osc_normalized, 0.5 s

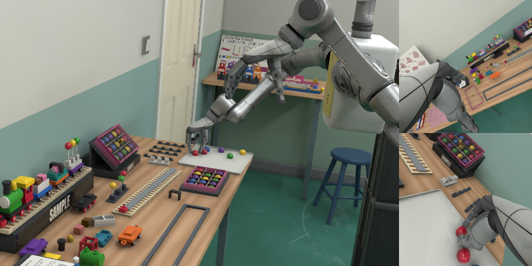R 596 -441 27, 0 0 -100, 97 24 0, 10, tips 15 31 135, 16 68 136, 7 47 80, -10 43 71. L 349 540 506, 0 0 -100, -100 0 0, 104, tips 9 10 133, 25 -112 135, 6 -113 135, -11 -113 131. Base. Camera 324 1904 802, 11 -95 -28, -99 -13 8

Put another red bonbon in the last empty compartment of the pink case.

[-0.011, 0.024, 0.161, 0.004, 0.007, 0.021, 1.00, 0.004, 0.030, -0.005, 0.002, -0.023, -0.003, 0.001, 0.001, -0.032, 0.000, 0.000, -0.026, 0.000, 0.000, 0.000, 0.000, 0.000, 0.000, -1.00, 0.000, 0.000, 0.000, 0.000, 0.000, 0.000, 0.000, 0.000, 0.000, 0.000, 0.000, 0.000, 0.000, 0.000, 0.000]
